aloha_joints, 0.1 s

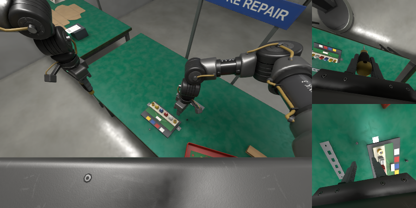R joints 78 20 -108 100 -70 -16 122, 452 -141 877, 0 0 -100, -74 67 0, 45. L joints 112 42 -120 117 -70 9 126, 471 301 1075, 0 0 -100, 60 80 0, 32. Torso joints 849. Base. Head 0 60. Camera 117 1 1528, 50 0 -87, 0 -100 0
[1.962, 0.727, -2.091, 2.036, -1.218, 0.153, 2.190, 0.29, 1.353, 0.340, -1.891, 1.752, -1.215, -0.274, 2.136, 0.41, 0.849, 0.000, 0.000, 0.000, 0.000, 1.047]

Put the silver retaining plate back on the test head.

[1.963, 0.729, -2.091, 2.037, -1.218, 0.153, 2.190, 0.00, 1.384, 0.383, -1.916, 1.600, -1.159, -0.188, 1.949, 0.46, 0.849, 0.000, 0.000, 0.000, 0.000, 1.047]
